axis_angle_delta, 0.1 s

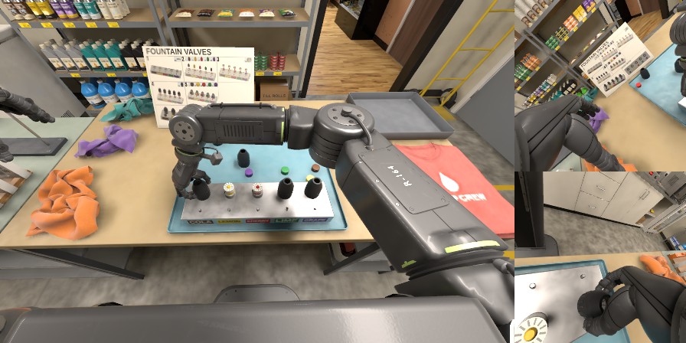R 404 157 85, 18 -23 -96, -58 76 -29, 43, tips 12 11 105, 20 66 105, 5 67 105, -8 34 56, -18 32 50. L 382 402 307, 0 0 -100, -100 0 0, 81, tips 13 10 103, 18 -89 104, 3 -89 105, -11 -90 102, -24 -88 86. Base. Head -1 53. Camera 127 1 527, 60 -2 -80, -2 -100 0

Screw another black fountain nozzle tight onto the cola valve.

right position: 0.0 0.0 0.1; rotation: -0.28 0.12 -0.95 0.2; gripper: 4.2; thumb: 0.0 0.1 -0.1; index: 0.0 -0.1 -0.1; middle: 0.0 -0.1 -0.1; ring: 0.0 0.0 -0.1; little: 0.0 0.0 0.0
left position: 0.0 0.0 0.0
base: 0.0 0.0 0.0
